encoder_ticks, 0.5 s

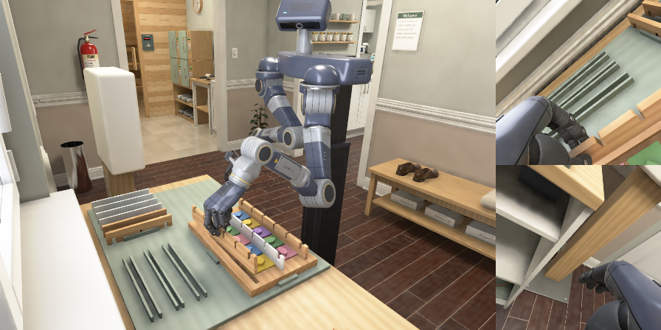R joints 84 -50 -3 122 37 -70 -94, 211 -240 786, 0 0 -100, 100 0 0, 96, tips 15 -12 123, 21 106 124, 4 106 125, -13 107 122, -28 104 102. L joints 62 31 -39 102 21 -87 -1, 479 416 961, 0 4 -100, -97 -25 -1, 6, tips 15 -35 124, 23 -56 126, 6 -56 126, -10 -40 60, -21 -38 55. Torso joints 624. Base. Camera 656 1145 1448, -31 -87 -37, -94 33 1
3005,1475,2012,3437,2463,1248,976,96,15,-12,123,21,106,124,4,106,125,-13,107,122,-28,104,102,2759,2406,1609,3208,2292,1053,2039,6,15,-35,124,23,-56,126,6,-56,126,-10,-40,60,-21,-38,55,624,0,0,2048

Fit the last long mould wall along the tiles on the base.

3005,1475,2012,3437,2464,1249,976,96,15,-12,123,21,106,124,4,106,125,-13,107,122,-28,104,102,2775,2379,1606,3230,2285,1045,2023,0,16,-43,122,23,-53,125,6,-52,124,-10,-40,60,-20,-38,55,624,0,0,2048
